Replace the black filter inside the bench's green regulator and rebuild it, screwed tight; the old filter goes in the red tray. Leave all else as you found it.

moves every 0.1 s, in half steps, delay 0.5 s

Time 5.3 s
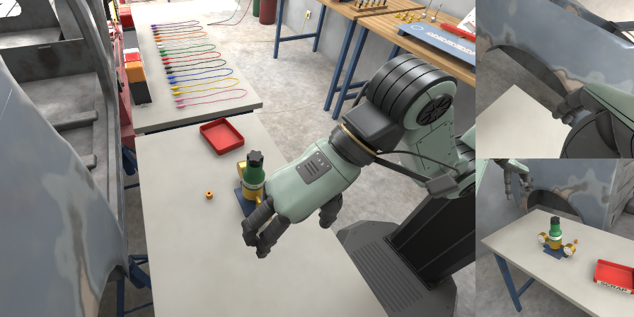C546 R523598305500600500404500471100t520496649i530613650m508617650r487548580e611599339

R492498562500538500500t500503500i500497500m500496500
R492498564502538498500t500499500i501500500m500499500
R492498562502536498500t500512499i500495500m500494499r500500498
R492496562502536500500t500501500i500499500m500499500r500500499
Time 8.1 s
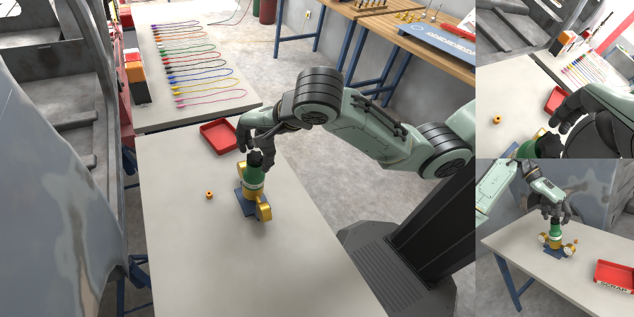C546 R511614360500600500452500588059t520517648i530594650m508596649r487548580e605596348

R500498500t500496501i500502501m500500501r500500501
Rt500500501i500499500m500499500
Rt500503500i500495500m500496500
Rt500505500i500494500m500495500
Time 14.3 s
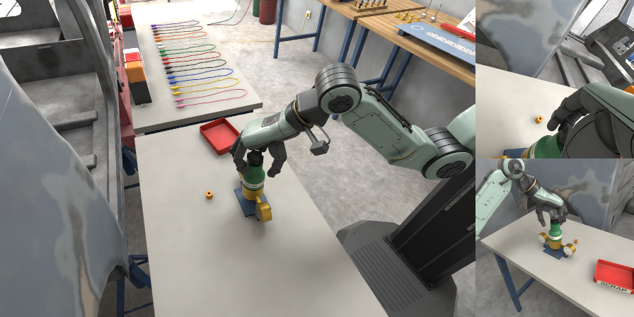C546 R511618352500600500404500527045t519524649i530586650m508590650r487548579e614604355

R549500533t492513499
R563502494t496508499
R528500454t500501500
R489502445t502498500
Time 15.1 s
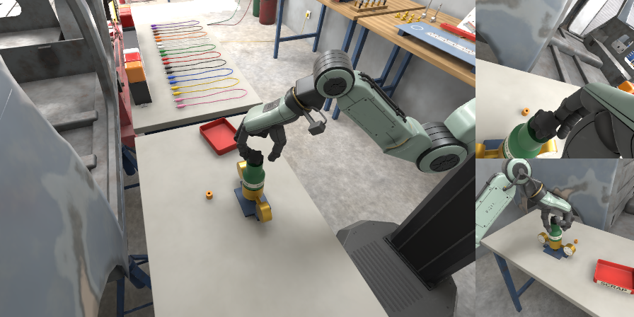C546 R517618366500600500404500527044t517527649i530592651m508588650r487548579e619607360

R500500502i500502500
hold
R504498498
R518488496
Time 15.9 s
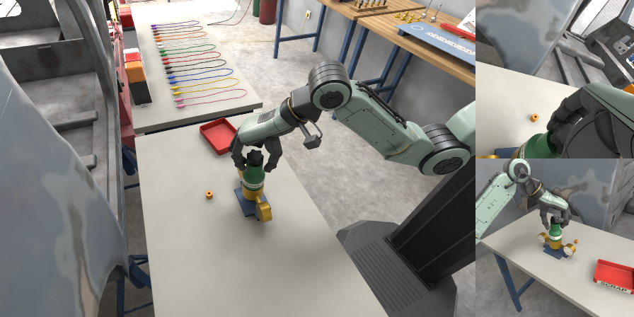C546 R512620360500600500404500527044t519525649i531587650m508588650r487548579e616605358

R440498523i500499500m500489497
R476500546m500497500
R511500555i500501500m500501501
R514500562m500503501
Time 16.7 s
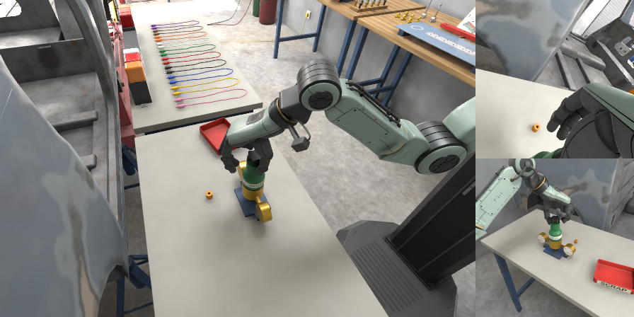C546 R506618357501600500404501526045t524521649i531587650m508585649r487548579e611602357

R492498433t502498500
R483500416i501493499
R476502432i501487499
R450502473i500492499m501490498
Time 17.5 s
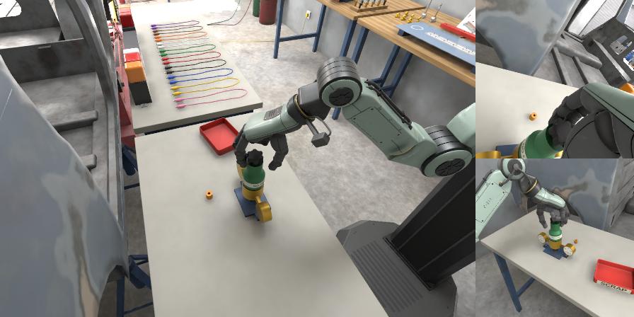C546 R513617355500600500404500527049t519525648i531590650m508597651r487548579e616605355

R511500555t490508499i500501500
R522498520t492513499
R530504483t496510499
R514512461t501502500
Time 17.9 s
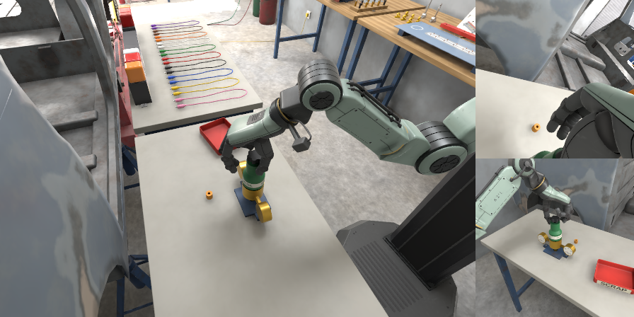C546 R506617357501600500404501526045t524522649i531586650m508586649r487548579e611602357

R495510461t502498500
R494506481
Rt501498500
hold
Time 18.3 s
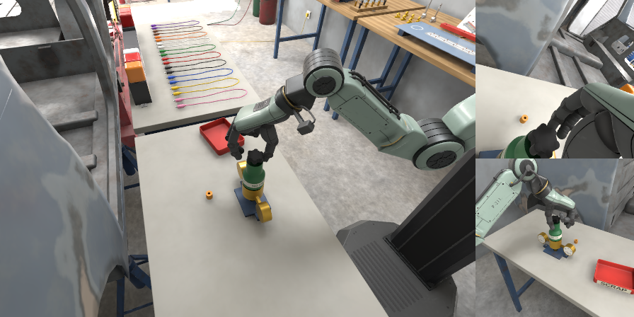C546 R511617366500600499404500527043t517526648i531588650m508588650r487548579e616605360

hold
R517492493
R526488484
R515490463
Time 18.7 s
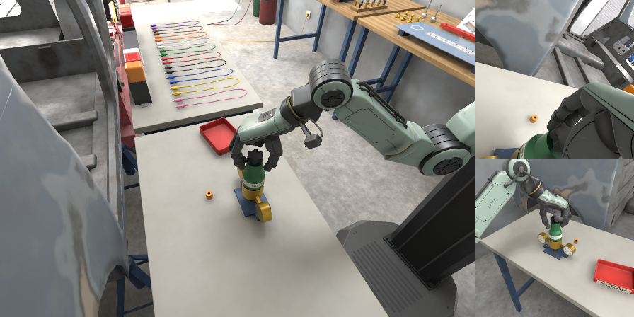C546 R511619360500600500404500527043t519525648i531588650m508588650r487548579e616605358

R497494445i500495500m500494498
R463496469m501489497
R439498513i500499500m500487497
R464498543m500496499
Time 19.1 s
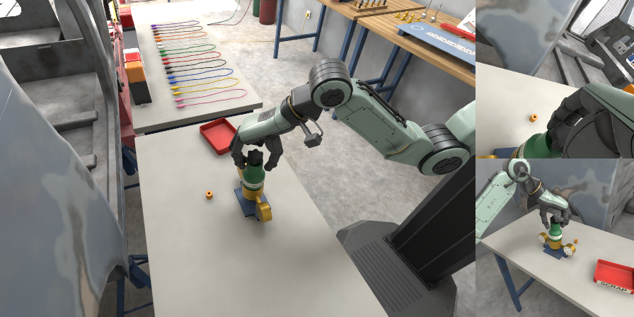C546 R513618359500600500404500527047t519525648i531590650m508591651r487548579e617606357

R503500555m500501501
R515500560
R512500561t491505500
R536500542t491511499m500501500
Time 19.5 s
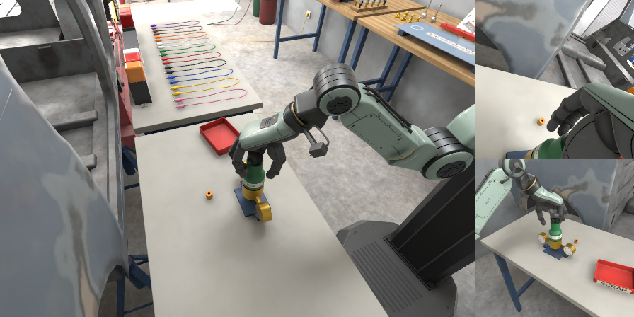C546 R509617353501600500404501527044t519525648i531587650m508588649r487548579e611602355

R564502508t496511499
R541502466t500503500
R499498444t502499500
R474506453
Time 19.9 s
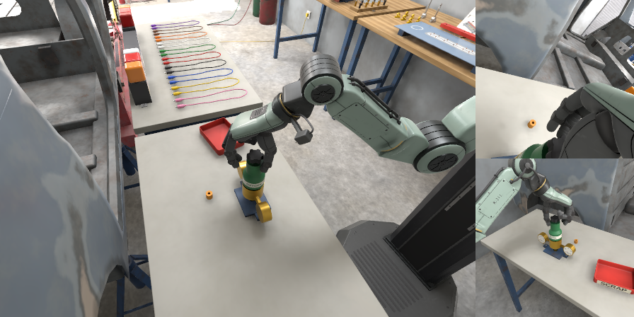C546 R508617362501600500404501527052t525516649i531587650m508587650r487548579e612603359

R470514479i501488499
R482512496t501499500i500491499
R494502501i500498500
R500498504i500501500
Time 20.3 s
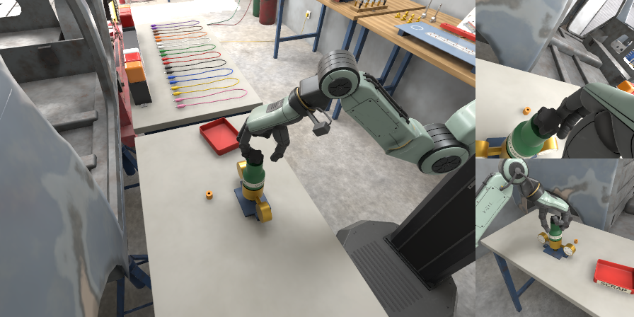C546 R516617364500600500404500528046t517527648i530596651m508588650r487548579e618607359

Ri500502500
Ri500502500
hold
R500500500500508500500
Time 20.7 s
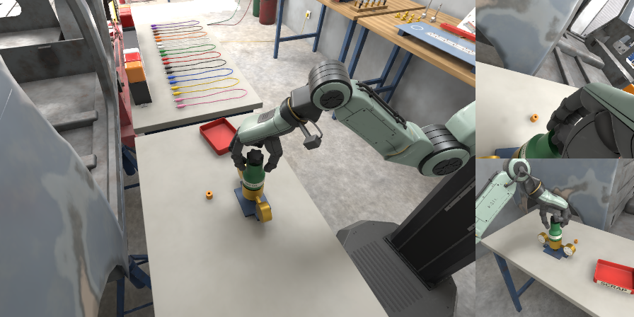C546 R511619360501600500404501527042t519525648i531585650m508588650r487548579e616605358

R500500500500520500500
R500500500500540500500
R500500498500562500500
R500500498502564500500t500503500i500497500m500496500
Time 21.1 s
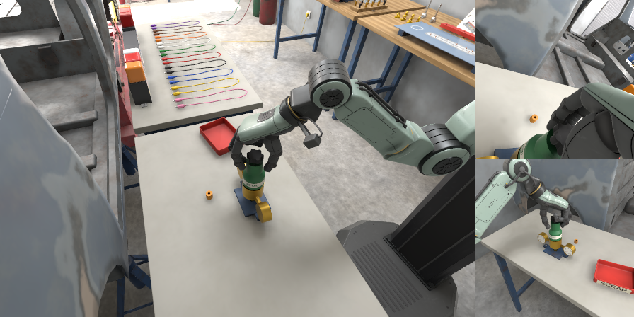C546 R511619360500600500404500527044t519525648i531587650m508588650r487548579e616605358

R498498498502548500500i500499500m500499500
R500498500502528500500t501511498i499495499m500495498r500500498
R500498502500512500500t500501500i500498500m500498500r500500501
Rt500504500i500498500m500497500r500500501
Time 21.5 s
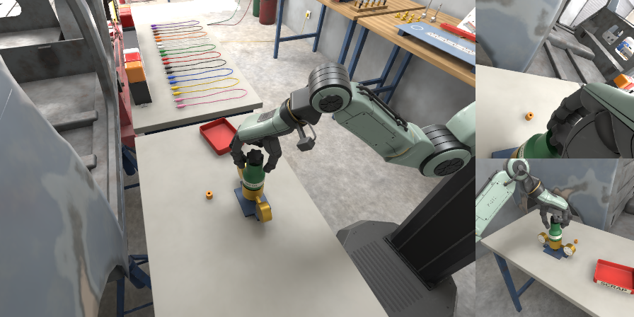C546 R511619360500600499412501548044t519525648i531588650m508588650r487548579e614604354

R500500500t501513497i499495499m500494498r500500498
Rt502524494i499490498m499490497
Rm499490497r500500496
R500500500500492500500t502524494i499489498m499488497r500500496
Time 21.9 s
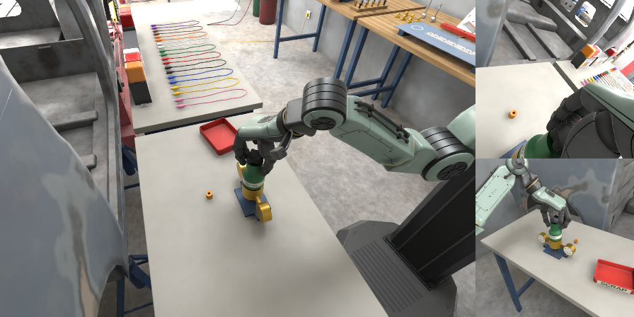C546 R511619360500600500431500573037t520529648i531584649m508585649r487548578e611602351

R500500500500476500500
R500500500500454500500m500488496r500500497
R498500502500434500500t501523493i499489497r500501497
R498502500500424500500
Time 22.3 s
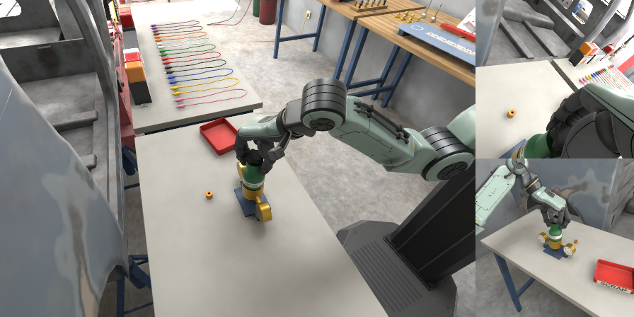C546 R511619360500600500432500573034t520530648i530583649m508583649r487548577e611601351

R500500500500420500500r500501497
R500500500498418500500
R498500500498420500500r500501497
R500500500498420500500
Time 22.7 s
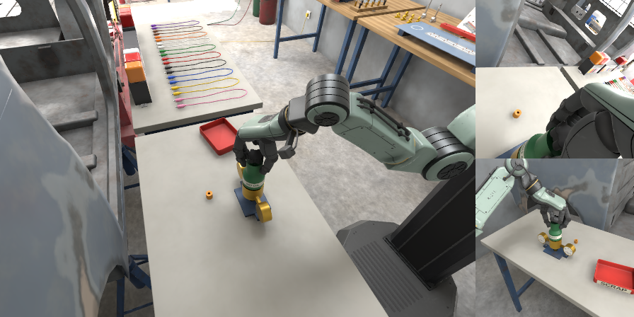C546 R511619360500600500415500553033t520531648i531583650m507583649r487549573e615604355

R500500500498420500500
R498500500498420500500r500501499
R498500498500420500500
R500500498500418500500
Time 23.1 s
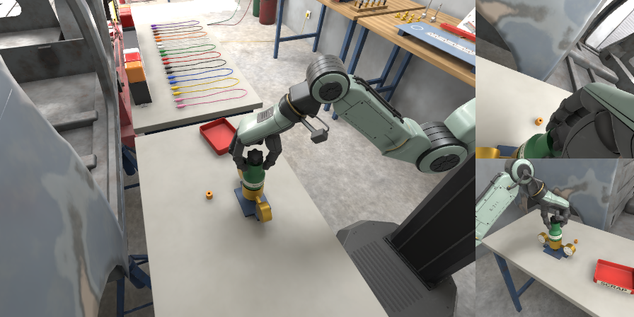C546 R511619360500600501400501495033t520530648i531582649m508583649r487550569e615604363

R500500498498416500500
R500500498498418500500
R500500498500424500500
R500500498500430498500
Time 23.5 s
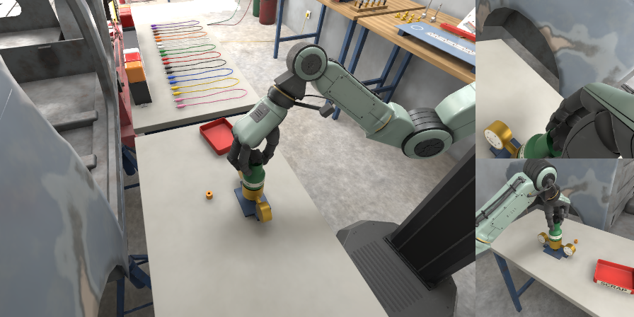C546 R511619360500600500417500445033t520530648i531582649m508582649r487551568e609600369

R500500498500442498500
R500500498500456500500
R500498498500476500500
R500494496502492500500
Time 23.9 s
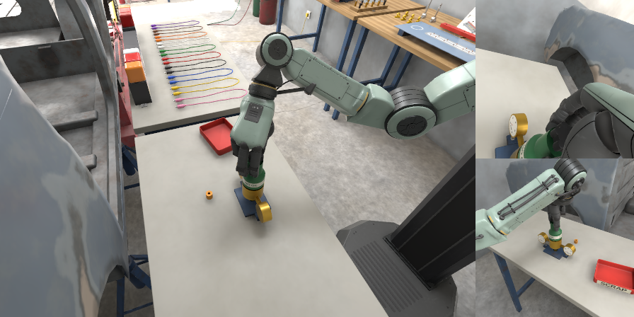C546 R511619360499600500472500404033t519530648i531582649m508582649r487551567e594585375

R500492496502502500500
R502488498500508500500
R502488498
hold
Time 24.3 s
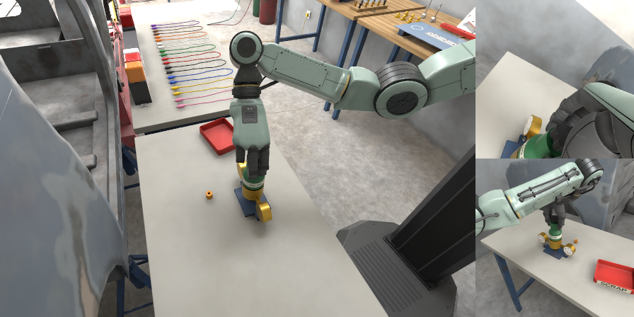C546 R511619360500600499509499400033t520530648i531582649m508582649r487551567e587575375

hold
R500496496502498500500
R500500496502494500500t502519495i499493498m500491497
R502502496t500506499i499498500m500497499
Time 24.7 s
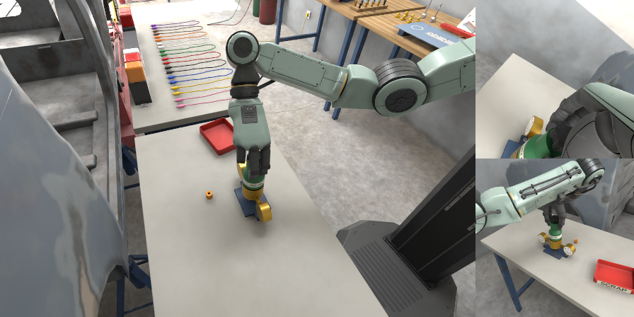C546 R511619360500600499510499400033t519530648i531582649m507582649r487551567e587575375

Rt499500500i500501500m500501500
Rt499500500
Rt500500499i500501500m500501500
Ri500502500m500501500
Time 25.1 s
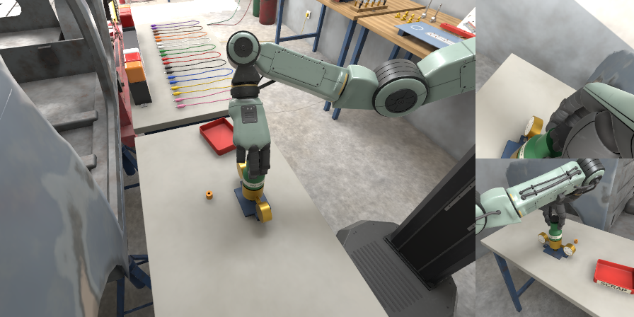C546 R511619360500600500511500401033t519530648i531582649m507582649r487551567e586574375

Rt500499500i500503500m500504500
R500500500t501495500i500506500m500506500r500499504
Rt501494500r500499506
Rt501496500r500499506
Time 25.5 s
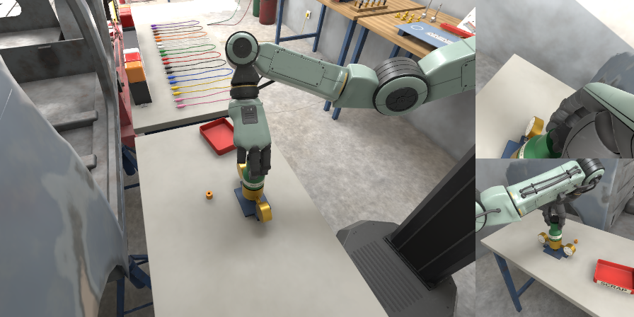C546 R511619360500600500512500401037t519527649i531582649m507583649r487551567e586574375

R500500500500502500500t500499500i500502500m501501500r500499507
R500500500500518500500r500499506
R500500500500538500500r500499505
R500500500500554500500
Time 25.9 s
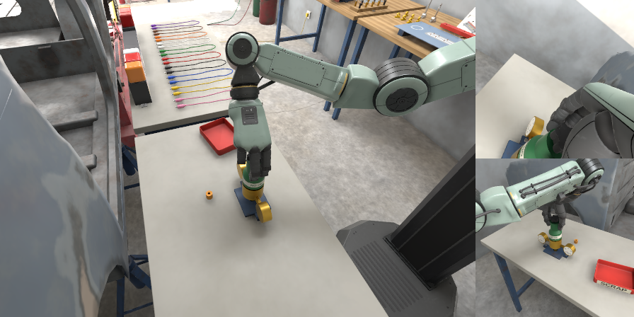C546 R511619360500600500512500401045t519524648i531587649m507588649r487551569e586574374

R500500500500566500500r500499501
R500500500500572500500
R500500500500576502500
R502500500500580502500
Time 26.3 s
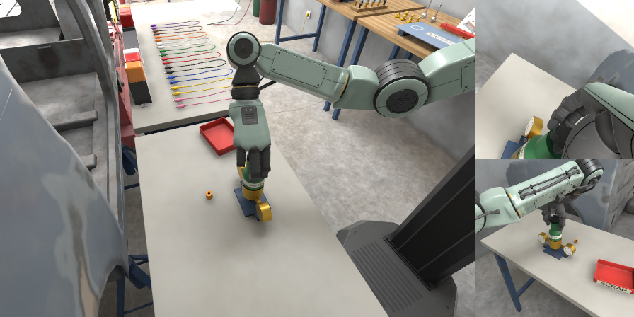C546 R511619360500600500503500400049t519521648i531590649m508590649r487549578e589579375

R502500500500582500500
R500500498500582500500
R500502498500580500500
R500502500502580500500
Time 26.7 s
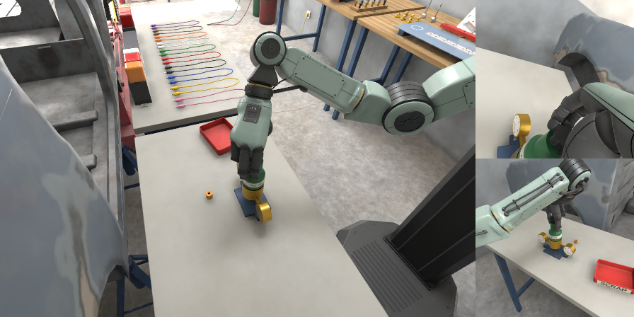C546 R511619360500600500453500412049t519521648i531590649m508590649r487548579e601593373

R500500498502580500500
R500500498502576500500t500501500m500499500
R498500498502564500500t500504500i500496500m500496500
R498502498502548498500
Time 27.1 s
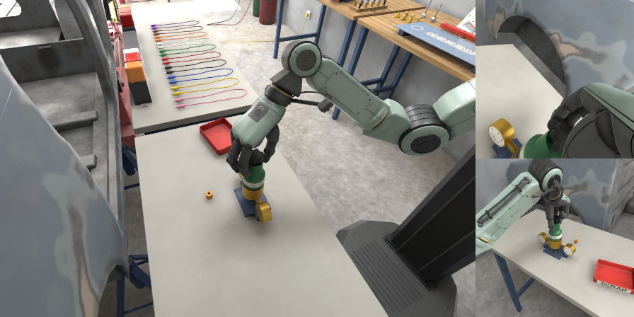C546 R511619360500600499410500456049t519521648i531590649m508590649r487548579e612602367

R500502500500526498500t500504500m500496500
Rt500503500i500497500m500497500
Rt500503500
Rt500501500i499500500
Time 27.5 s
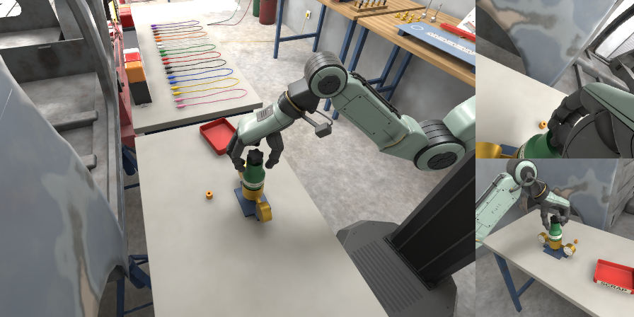C546 R511619360499600499401500513048t519522648i531590649m508589649r487548579e616605359

Rt501509499i499497500m500495499r500500498
Rt501518496i499492499m499491497r500500496
Rt502523494i499489498m499489496
R500500500500496500500r500500496
